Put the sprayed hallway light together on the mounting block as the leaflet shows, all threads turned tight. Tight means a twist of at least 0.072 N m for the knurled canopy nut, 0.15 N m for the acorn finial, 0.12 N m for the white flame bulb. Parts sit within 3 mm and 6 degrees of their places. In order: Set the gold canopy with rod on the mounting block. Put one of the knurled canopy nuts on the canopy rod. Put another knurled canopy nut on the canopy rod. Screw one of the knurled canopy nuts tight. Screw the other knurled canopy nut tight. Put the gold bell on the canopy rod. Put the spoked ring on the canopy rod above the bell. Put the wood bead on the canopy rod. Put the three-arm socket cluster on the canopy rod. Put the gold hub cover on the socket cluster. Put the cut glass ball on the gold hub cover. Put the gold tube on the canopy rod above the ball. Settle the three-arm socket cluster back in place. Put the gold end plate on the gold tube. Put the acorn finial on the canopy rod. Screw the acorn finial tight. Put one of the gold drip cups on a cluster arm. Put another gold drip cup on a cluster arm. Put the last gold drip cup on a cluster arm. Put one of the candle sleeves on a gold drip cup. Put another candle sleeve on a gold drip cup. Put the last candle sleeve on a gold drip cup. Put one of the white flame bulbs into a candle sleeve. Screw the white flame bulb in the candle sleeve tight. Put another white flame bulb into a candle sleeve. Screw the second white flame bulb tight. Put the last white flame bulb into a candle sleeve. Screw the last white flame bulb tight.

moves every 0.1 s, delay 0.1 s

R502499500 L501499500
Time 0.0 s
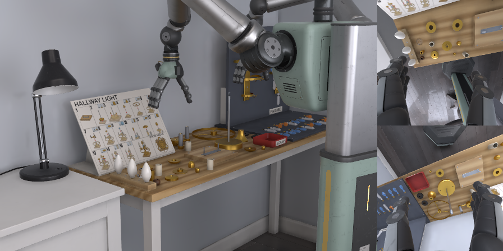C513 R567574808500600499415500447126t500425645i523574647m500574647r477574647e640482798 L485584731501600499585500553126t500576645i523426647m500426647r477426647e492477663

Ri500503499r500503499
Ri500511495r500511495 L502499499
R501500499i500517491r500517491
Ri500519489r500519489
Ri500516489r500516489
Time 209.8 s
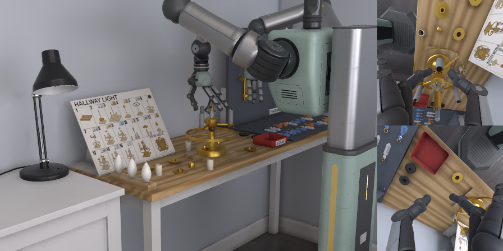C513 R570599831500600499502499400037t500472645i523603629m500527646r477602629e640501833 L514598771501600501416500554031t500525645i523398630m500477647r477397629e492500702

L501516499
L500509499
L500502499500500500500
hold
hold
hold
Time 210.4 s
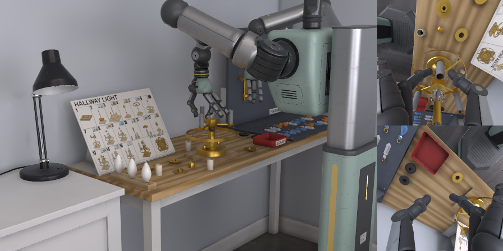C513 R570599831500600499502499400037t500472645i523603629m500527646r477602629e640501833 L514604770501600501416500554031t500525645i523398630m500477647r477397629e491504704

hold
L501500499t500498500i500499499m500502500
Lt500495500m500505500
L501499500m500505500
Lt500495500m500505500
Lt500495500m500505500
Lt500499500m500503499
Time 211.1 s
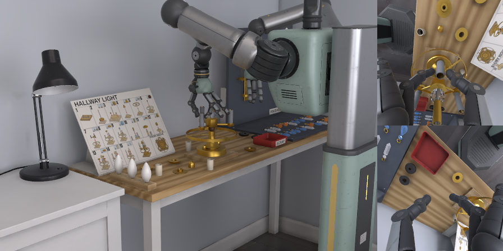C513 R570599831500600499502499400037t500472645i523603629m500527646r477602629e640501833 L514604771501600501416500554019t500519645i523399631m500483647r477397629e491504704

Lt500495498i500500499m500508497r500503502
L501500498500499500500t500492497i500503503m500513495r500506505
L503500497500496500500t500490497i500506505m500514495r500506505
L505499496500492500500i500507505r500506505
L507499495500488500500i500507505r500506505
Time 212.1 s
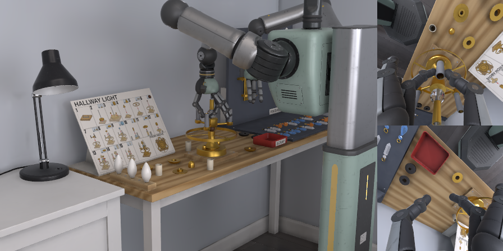C513 R570599831500600499502499400037t500472645i523603629m500527646r477602629e640501833 L520604769501600501403501525014t500517644i523414641m500486646r477413640e491505704

L503500498500496500500r500507504
Li500504502
L500499499t500492497i500504502m500513495r500503501
hold
Lr500502500
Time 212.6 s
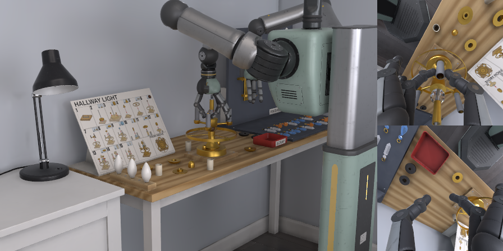C513 R570599831500600499502499400037t500472645i523603629m500527646r477602629e640501833 L520604768501600501402501520014t500517644i523422645m500486646r477422645e490505704

hold
hold
L501499498500499500500
L501499498500498500500
hold
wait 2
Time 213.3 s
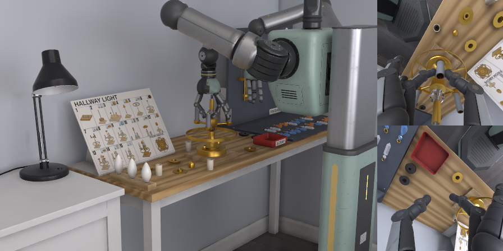C513 R570599831500600499502499400037t500472645i523603629m500527646r477602629e640501833 L521604768501600501402501519014t500517644i523422645m500486646r477423645e490505704

Lt500496499m500506498
L501498499t500501500m500501500
Lm500499500
L500496499
L500487498t500501500m500499500
L499477497i500498499m500499500r500498499
L493473489t500504500i500497499m500495500r500497499
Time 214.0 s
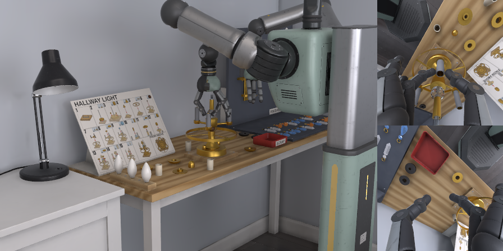C513 R570600831500600499502499400037t500472645i523603629m500527646r477602629e640501833 L521600768501600501402501519018t500519645i523422645m500484646r477423645e491504704

L486475480i500488493r500487494e497484474
L478485471i500485491r500484491e497482466
L473495465t500502500i500485490m500498500r500486492e494488462
L477501469i500487491r500487491e492498469
L484501479r500491493
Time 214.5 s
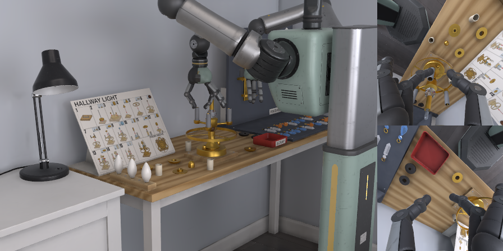C513 R570599831500600499502499400037t500472645i523603629m500527646r477602629e640501833 L510592754501600501402501519027t500523645i523403634m500479646r477403634e488496685

L492500489i500495496
Li500498498r500497497
hold
Lr500498498
Li500499499r500496497
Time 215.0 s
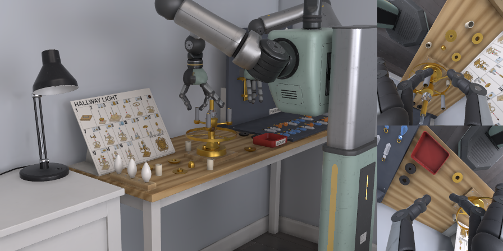C513 R570599831500600499502499400037t500472645i523603629m500527646r477602629e640501833 L508593752501600501402501519027t500523645i523398630m500478647r477400632e487497682

hold
Lt500503501m500497501
Lt500515505m500485504
Lt500530505m500466504
Lt500543501m500456500r500501501
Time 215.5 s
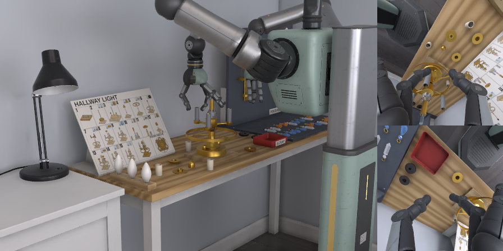C513 R570599831500600499502499400037t500472645i523603629m500527646r477602629e640501833 L507593752501600501402501519055t500536649i523398629m500463651r477396628e487497683

Lt500539496m500463496
Lt500527495
Lt500515495
hold
Lt500503499
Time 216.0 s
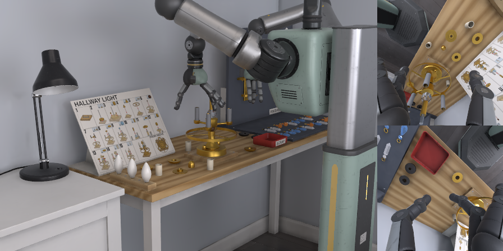C513 R570599831500600499502499400037t500472645i523603629m500527646r477602629e640501833 L508593752501600501402501519126t500573646i523398629m500427647r477398629e487497683

L500501499t500498500m500503500
L499503498500501500500t500494500m500506500
L499506497t500491500m500509500
L498507497500501500500t500490499m500510499
L498508497501502500500t500491499m500510499
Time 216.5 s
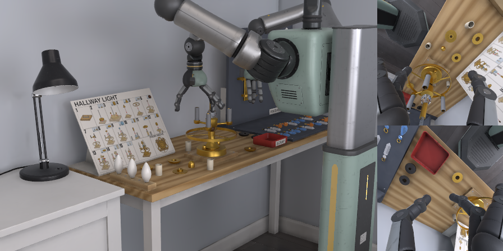C513 R570599831500600499502499400037t500472645i523603629m500527646r477602629e640501833 L507595751501600500402501520112t500566645i523398629m500437647r477398629e486498683

L498510496501502500500t500492500m500510500
L497512495500502500500t500493500m500510500
L496513495500502500500t500494500m500511500
L496515495500503500500t500493500m500511498
L496517494500503500500t500493500m500512494
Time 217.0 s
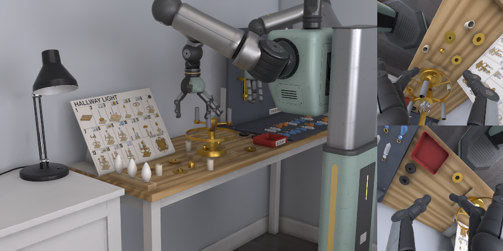C513 R570599831500600499502499400037t500472645i523603629m500527646r477602629e640501833 L505602749502600501403501524085t500556645i523398629m500453646r477398629e484502682

L496518494500503500500t500492499m500511489
L495518494500503500500t500491499m500511486e496509501
L495519494500503501500t500491496m500510490e496508501
L495520494501503501500t500491493m500510495e496510501
L495520494501504500500t500491490m500503499
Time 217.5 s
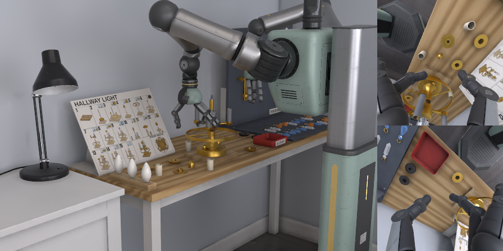C513 R570599831500600499502499400037t500472645i523603629m500527646r477602629e640501833 L502612747501600501404501530055t500543642i523398629m500471631r477398629e482507682

L495520493500504500500t500491487m500503499
L495520494500503500500t500490490m500503500
L495521494500503500500t500491494
L494520494500503500500t500492498m500502500
L495519493500503500500t500504504m500503499
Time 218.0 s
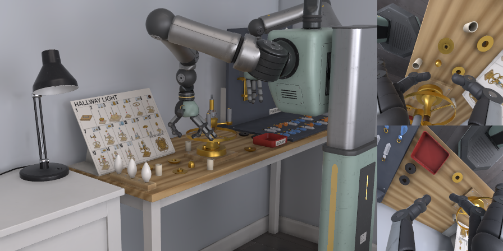C513 R570599831500600499502499400037t500472645i523603629m500527646r477602629e640501833 L499623744502600501406501535037t500530628i523398629m500475631r477398629e480512682

L495519493501504501500t500497501m500501500
L495519494501504501500e495518498
L495518494500503500500e494521496
L495518494500503500500e496517499
L496517495
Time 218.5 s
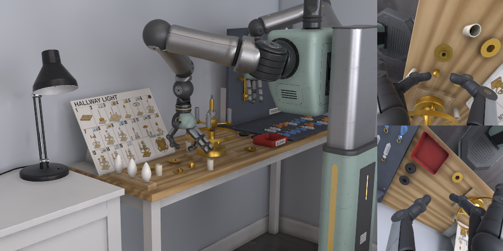C513 R570599831500600499502499400037t500472645i523603629m500527646r477602629e640501833 L496633741502600501409501541033t500527629i523398629m500476631r477398629e477521680

L496515495500502500500
L497513496500502500500
L497512496500502500500e498512499
L497510496500502501500e497513496
L498509496500502500500e498513498
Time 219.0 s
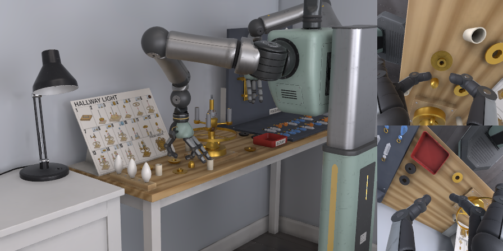C513 R570599831500600499502499400037t500472645i523603629m500527646r477602629e640501833 L494642739501600501411501545032t500526629i523398629m500476631r477398629e476528679

L498508497501502500500e499510499
L499507497e499507498
L499505498500501500500e499507499
L499504498e499508499
L500503499e499508499
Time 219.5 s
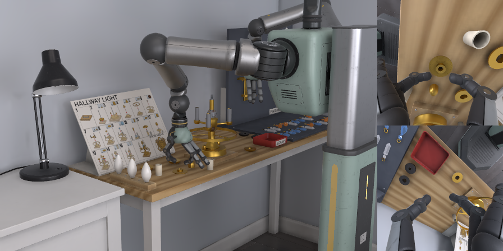C513 R570599831500600499502499400037t500472645i523603629m500527646r477602629e640501833 L493646738502600501412501547032t500526629i523398629m500476631r477398629e475532678

L500501499e499507498
Le499507497
hold
hold
hold
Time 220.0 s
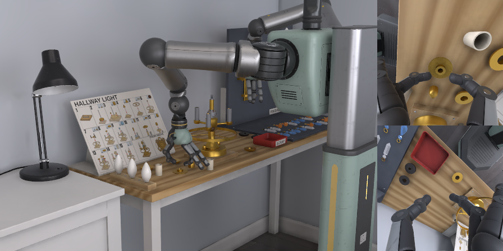C513 R570599831500600499502499400037t500472645i523603629m500527646r477602629e640501833 L493646738502600501412501547032t500526629i523398629m500476631r477398629e475535676

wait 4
L501500500
hold
L501499500
hold
hold
L502506500500501501500
